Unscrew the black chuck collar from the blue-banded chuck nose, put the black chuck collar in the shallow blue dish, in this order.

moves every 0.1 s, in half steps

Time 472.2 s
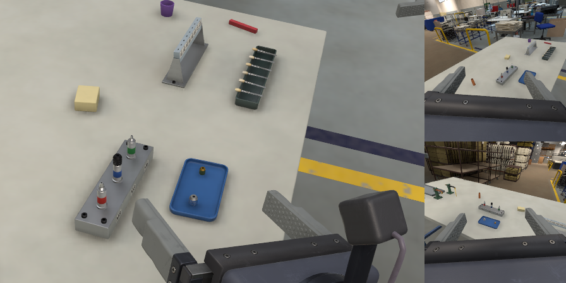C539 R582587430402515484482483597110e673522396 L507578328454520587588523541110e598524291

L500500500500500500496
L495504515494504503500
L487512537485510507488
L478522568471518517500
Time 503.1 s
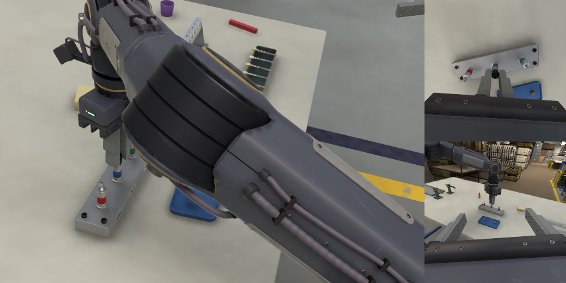C539 R582587430402515484482483597110e673522395 L479640410500600500545500589013e504564337

L500498498500390500500e509488507
L500498498500388500500
L500498498500388500500
L500498498500388502500
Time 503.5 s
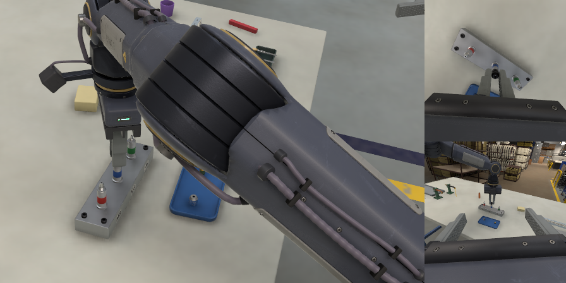C539 R582587430402515484482483597110e673522395 L479640410501600500464500593013e506560339

L500498496500388502500
L500498496500388500500e511490509
L500498496500388500500
L500498496498388500500
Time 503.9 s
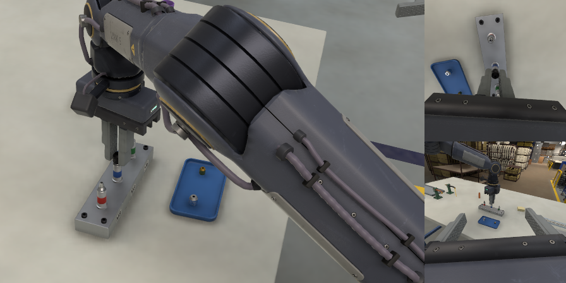C539 R582587430402515484482483597110e673522395 L479640410500600501407500536013e509557341

L500498496498390500500
L502498496500388500500
L502498496500388500500
L502498496500388500500
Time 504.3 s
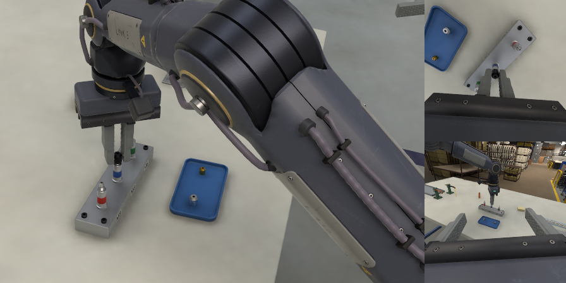C539 R582587430402515484482483597110e673522395 L479640410500600501411500455013e513554344

L502498496500390500500
L502498496498388498500e511494513
L502498496500386498500
L502498496500388500500
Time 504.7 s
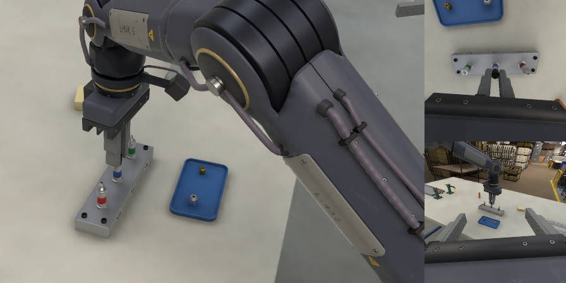C539 R582587430402515484482483597110e673522395 L479640410500600501475500403013e516552346

L502498496500388500500
L502498496500390500500
L502498498500390500500
L502498498500388500500
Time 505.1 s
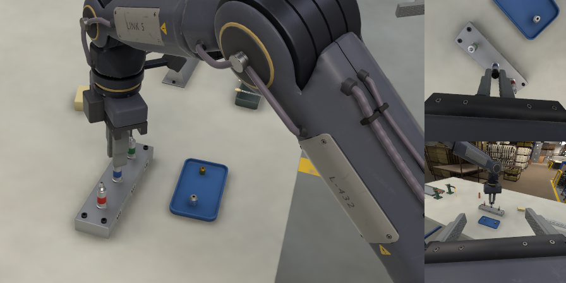C539 R582587430402515484482483597110e673522395 L479640410500600500555500416013e520549350

L502498498500388500500
L502498498500390500500
L502498498500388500500e516498517
L502498498500388500500
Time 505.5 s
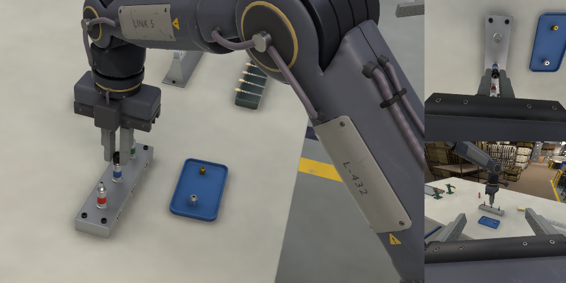C539 R582587430402515484482483597110e673522395 L479639410500600500599500483013e524548354

L502498498500396500510
L502498498500430500509
L500498498500474500500
L500498498500494500500
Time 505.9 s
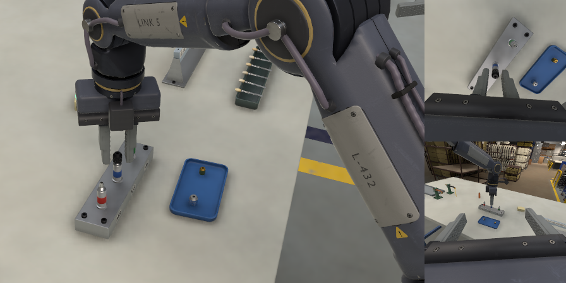C539 R582587430402515484482483597110e673522395 L479639410500600500597500525023e527548357

L502500498500506500500
L502500498500546500500
L500498498500590500500
L500498498500610500500
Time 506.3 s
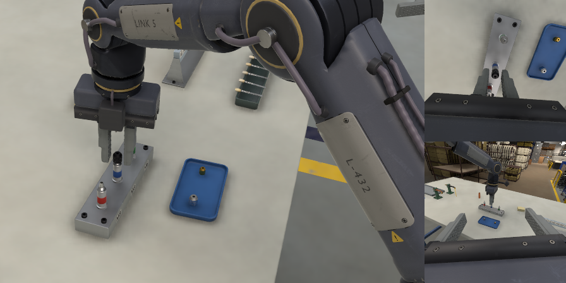C539 R582587430402515484482483597110e673522395 L479640410500600500598500481022e525548355

L502498498500610500500
L502498500500610500500
L500498498500610500500e474510480
L500498498500610500500
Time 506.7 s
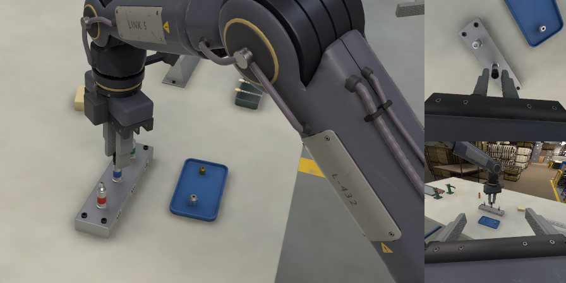C539 R582587430402515484482483597110e673522395 L479639410500600500551500414022e521549351

L502500498500612500500
L502500500500610500500
L502498498500612500500
L500498498500612500500
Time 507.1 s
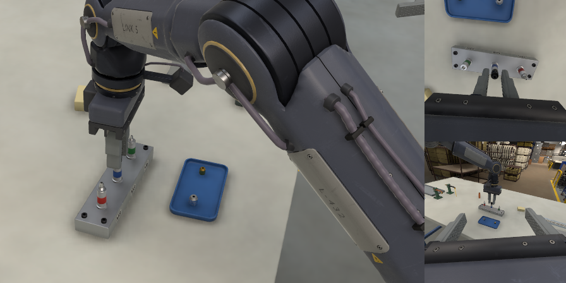C539 R582587430402515484482483597110e673522395 L479639410500600500471500404022e517551347

L502498498500612500500
L502500498500612500500
L502500498500612500500
L500498500500608500500e479518486
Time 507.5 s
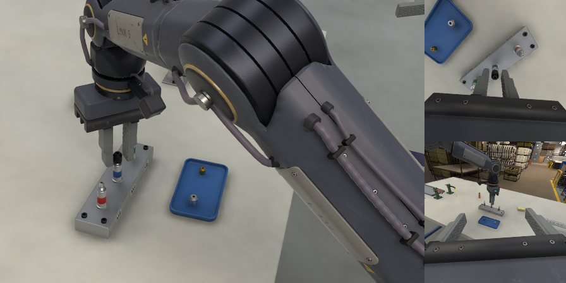C539 R582587430402515484482483597110e673522395 L479640409500600500410500457022e513553344

L500498500500608500500
L500500498500612500500
L502498498500612500500
L502498498500612500500
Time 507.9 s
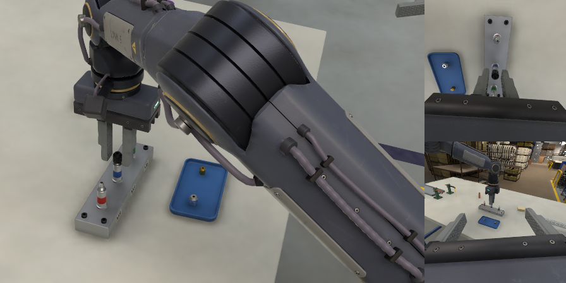C539 R582587430402515484482483597110e673522395 L479639410500600500408500538022e510556341

L502498498500612500500
L502500500500610500500
L502500500500612500500
L500498498500610500500e483522488
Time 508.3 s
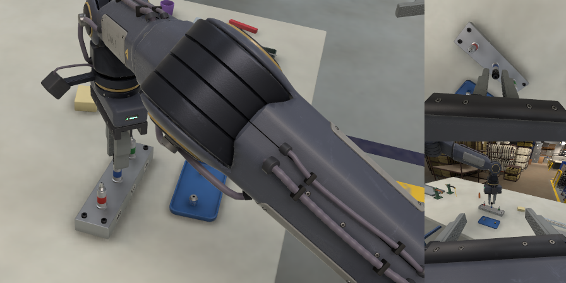C539 R582587430402515484482483597110e673522395 L479640410500600500467501594022e507559340

L500498498502612502500
L502498498502610500500
L502498500500612500500
L500498500500610500500
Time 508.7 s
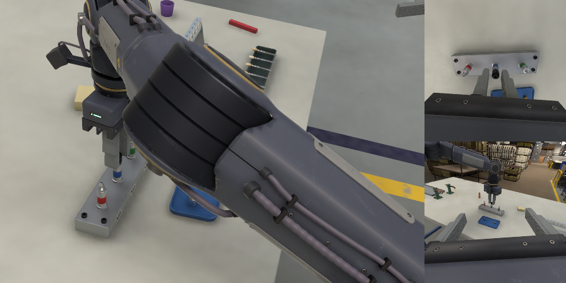C539 R582587430402515484482483597110e673522395 L479639410500600500547500588022e504563337

L502500498500604500478
L502500498500568500500
L502498500500526500500
L502498500500506500500
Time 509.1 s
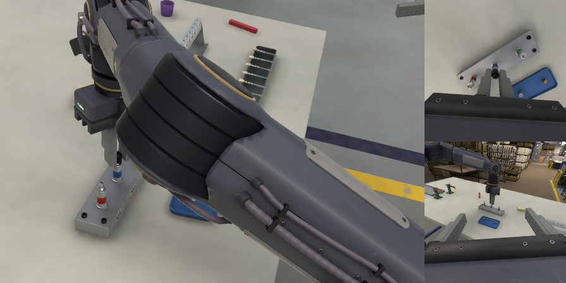C539 R582587430402515484482483597110e673522395 L479640410500600500579500562013e503565337

L500498498
hold
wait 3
L500498498500454502500
L500498498500408502500e506490503
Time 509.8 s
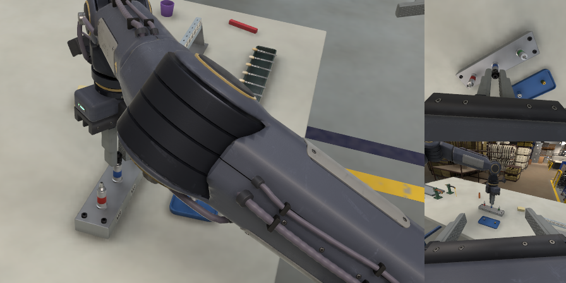C539 R582587430402515484482483597110e673522395 L479640410500600500570500571013e503564337

L500498498500390500500
L500498498500386500500
L500498498500388502500
L500498498500388502500
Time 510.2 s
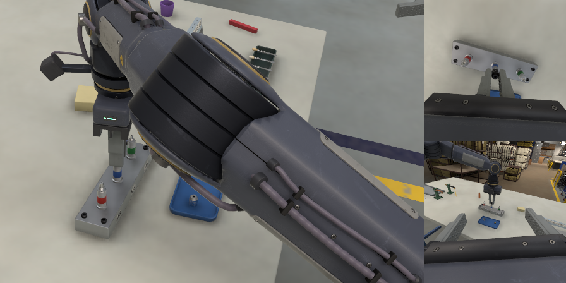C539 R582587430402515484482483597110e673522395 L479640410500600500495500600013e505561338

L500498496498386500500
L500498496500390500500e511488509
L500498496500388500500
L500498496498388500500
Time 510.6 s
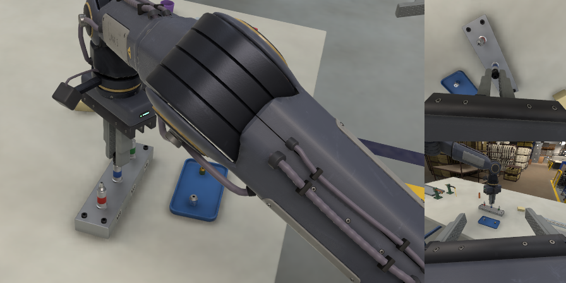C539 R582587430402515484482483597110e673522395 L479640410500600501422500562013e508558340

L500498496498390500500
L500498496498388500500
L502498496500388500500
L502498496500388500500e513490511
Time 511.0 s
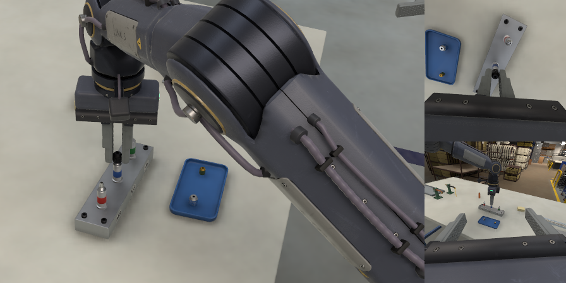C539 R582587430402515484482483597110e673522395 L479639410500600501401500484013e512554343

L502498496498390500500
L502498496498390498500
L502498496500388500500
L502496496500388500500
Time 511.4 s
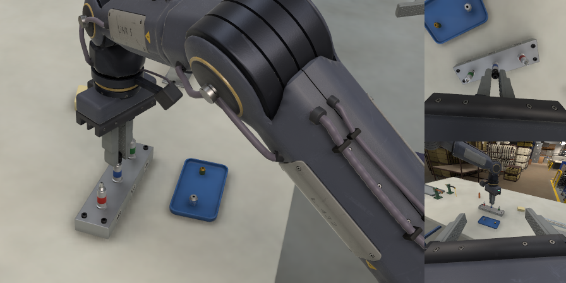C539 R582587430402515484482483597110e673522395 L479639410500600500437500422013e515552346

L502496496500390500500
L502494496500388500500
L502494496500388500500e513494513
L502494498500390500500
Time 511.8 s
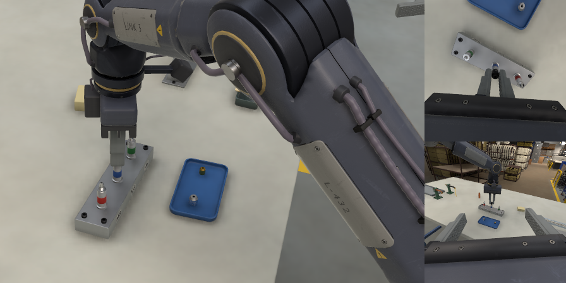C539 R582587430402515484482483597110e673522395 L479639410500600500526500403013e519550349

L502492498500388500500
L502492498500390500500
L502492498500390500500
L502496498500390500500
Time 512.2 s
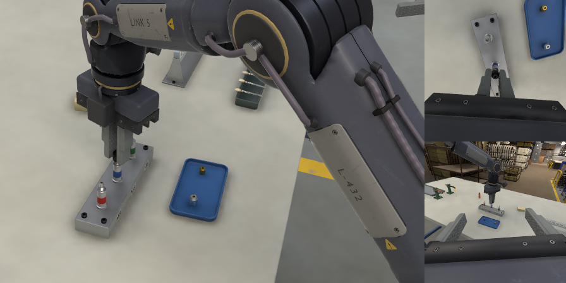C539 R582587430402515484482483597110e673522395 L479638410500600500589500454013e523548353

L502500498500390500500
L502500500500396500500
L502500500500436500500
L500498498500476500500
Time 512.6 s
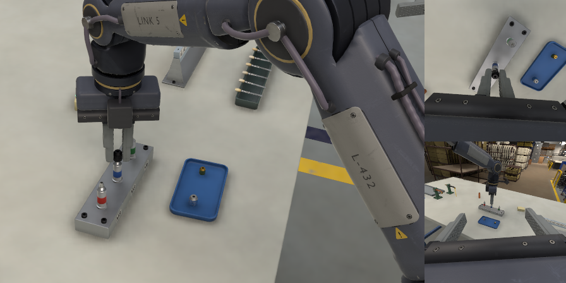C539 R582587430402515484482483597110e673522395 L479639410500600500598500522013e527548357

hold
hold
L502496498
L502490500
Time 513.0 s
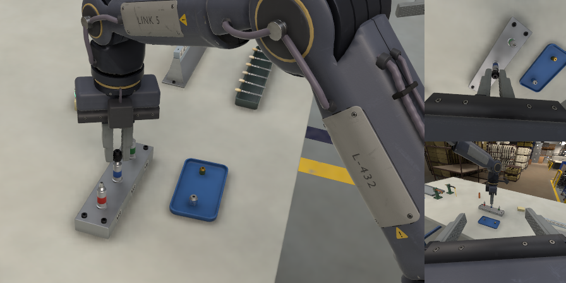C539 R582587430402515484482483597110e673522395 L479638409500600500597500523013e527548356

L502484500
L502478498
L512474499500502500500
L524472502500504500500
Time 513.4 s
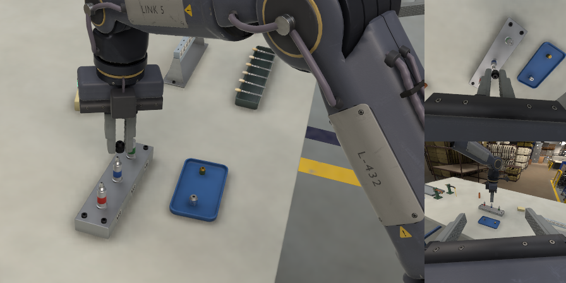C539 R582587430402515484482483597110e673522395 L480634410500600500597500523014e528546355

L547476504500506500500
L565484506500506500500e525470488
L581498508500506500500
L585512508500506500500
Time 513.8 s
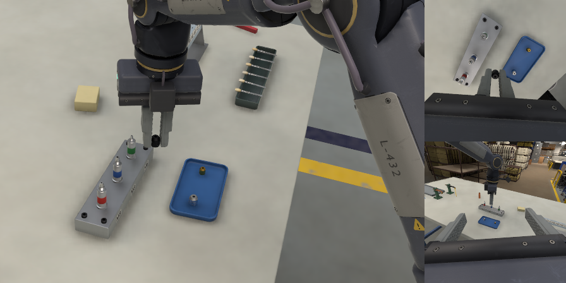C539 R582587430402515484482483597110e673522395 L495632411500600500598500518013e534540353

L585528508500506500500
L579540509500506500500
L559550506500506500500
L540554502
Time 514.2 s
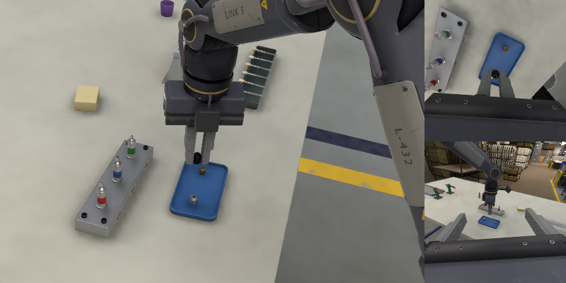C539 R582587430402515484482483597110e673522396 L510641413500600500599501514013e540538356

L520546500500502498500
L510536499
L504520498502502500500
hold
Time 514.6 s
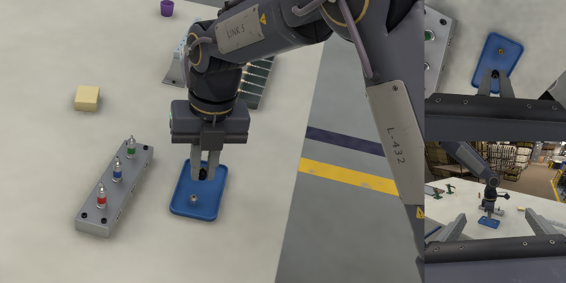C539 R582587430402515484482483597110e673522395 L512648413500600500599500512013e539540359

L500498498
hold
L500500498
L500512498
L500524498
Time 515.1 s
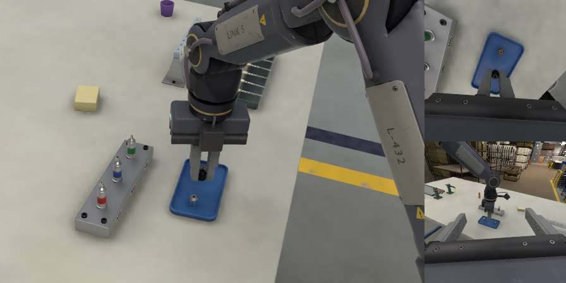C539 R582587430402515484482483597110e673522395 L512649414500600500599500512013e539541359

L502526498
L502520498
L502512498
L500508498
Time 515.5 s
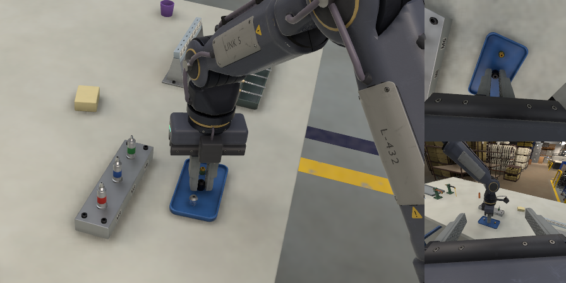C539 R582587430402515484482483597110e673522395 L512654413500600500599500512013e538543361

hold
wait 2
L500502500500500500511
hold
hold
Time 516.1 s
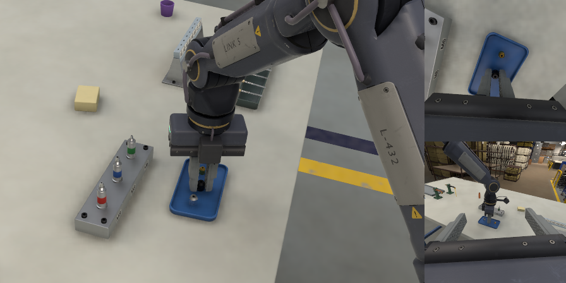C539 R582587430402515484482483597110e673522396 L512654414500600500599500512013e538543362

hold
hold
hold
L502492498
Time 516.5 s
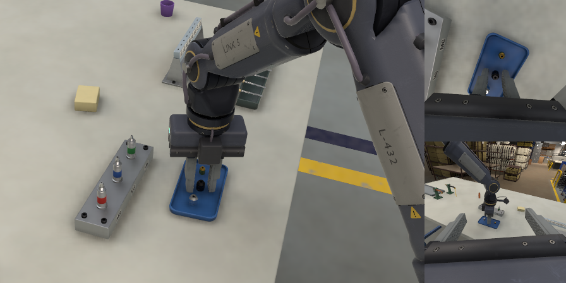C539 R582587430402515484482483597110e673522395 L512655414500600500599500512024e538543362

L500486498
L500478498
L500468498
L500464500506500503507
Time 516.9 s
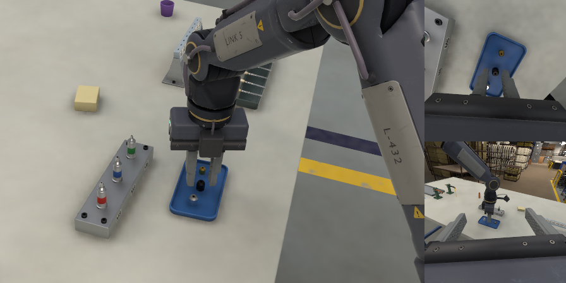C539 R582587430402515484482483597110e673522395 L512650414500600500599500512024e539541360

L500464502517500510500
L498462502530500519518e541456462
L498454502541500526500e560448456
L500450498545500528530e562450450
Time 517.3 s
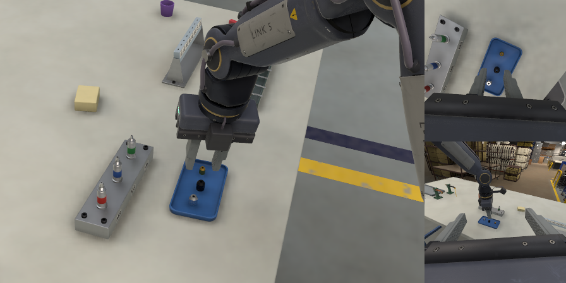C539 R582587430402515484482483597110e673522395 L511643414490598516599508513031e547532352

L502448496545500530500e555456449
L505450491545500530507e549464449
L509452487547500530500
L508456483543500528500e516480454
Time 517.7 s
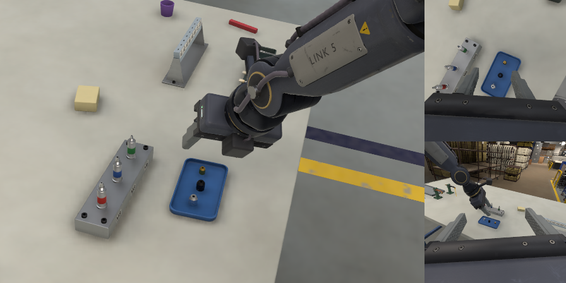C539 R582587430402515484482483597110e673522395 L513631413468579552595526520060e558524340

L508462483536500523500e498488460
L506470483530500519500
L509478487523500514500
L507486491515500509500
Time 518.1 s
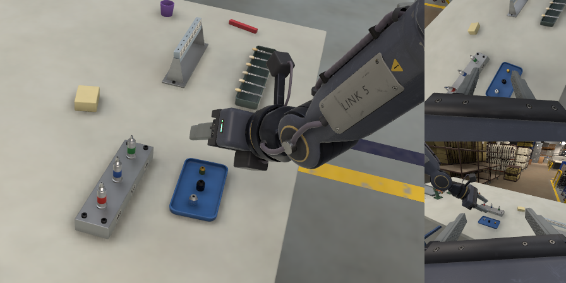C539 R582587430402515484482483597110e673522395 L514625410457560568590534527060e557522334

hold
hold
L500498498
hold
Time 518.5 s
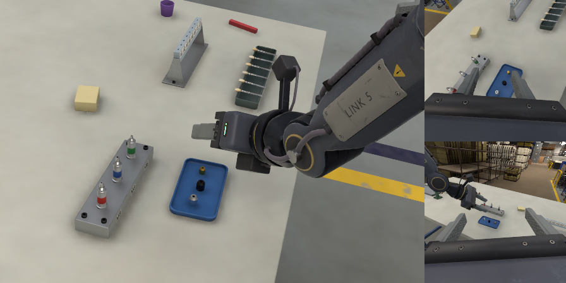C539 R582587430402515484482483597110e673522395 L515624409457558569590535527060e557522333

hold
hold
hold
hold
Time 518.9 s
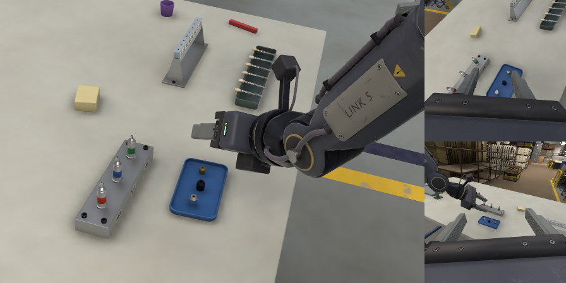C539 R582587430402515484482483597110e673522395 L515624409457558569590535527060e557522333

hold
hold
hold
hold
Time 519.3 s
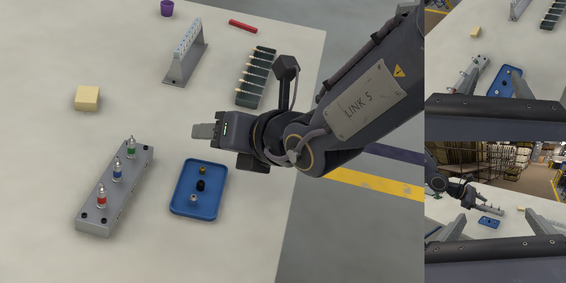C539 R582587430402515484482483597110e673522395 L515624409457558569590535527060e557522333

done
